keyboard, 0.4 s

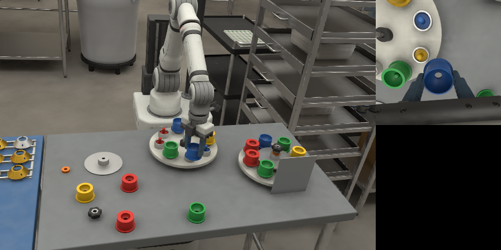R 99 798 1146, 0 100 0, 74 0 -67, 51. Base. Camera 912, 5 52 85, 100 -10 0

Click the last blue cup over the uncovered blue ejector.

> d38 f1 w71 x9
